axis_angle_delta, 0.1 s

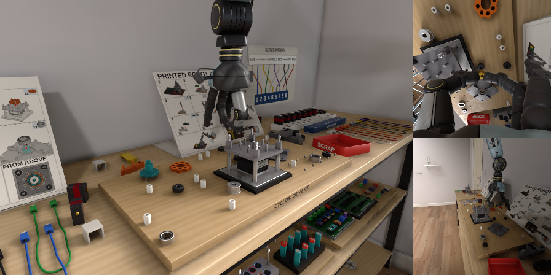R 598 303 121, 1 -1 -100, 97 -22 1, 7, tips 0 -17 158, 30 98 175, 0 13 160, -30 98 175. Camera 73 726 293, 80 -53 -29, -55 -83 -1

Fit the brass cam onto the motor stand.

position: -1.6 0.1 1.3; rotation: 0.00 0.03 1.00 22.2; gripper: 0.0; thumb: 0.0 0.8 -0.5; index: 0.0 -0.1 0.1; middle: 0.0 -1.3 -0.8; ring: 0.0 -0.1 0.1
